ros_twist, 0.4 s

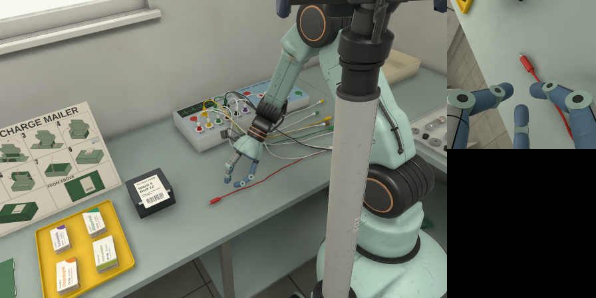R 338 192 69, -15 69 -71, 15 -69 -71, 23, tips 0 -19 146, 17 10 147, -17 10 147. Base. Camera -252 528 785, 67 -36 -65, -52 -85 -6

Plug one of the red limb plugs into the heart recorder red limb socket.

twist: {linear: {x: -0.003, y: -0.012, z: -0.028}, angular: {x: 0.01, y: 0.01, z: -0.51}}
gripper: {position: 0.023}
thumb: {thumb_x: 0.000, thumb_y: 0.000, thumb_z: 0.000}
index: {index_x: 0.000, index_y: 0.000, index_z: 0.000}
middle: {middle_x: 0.000, middle_y: 0.000, middle_z: 0.000}
cmd_vel: {linear: {x: 0.000, y: 0.000}, angular: {z: 0.000}}
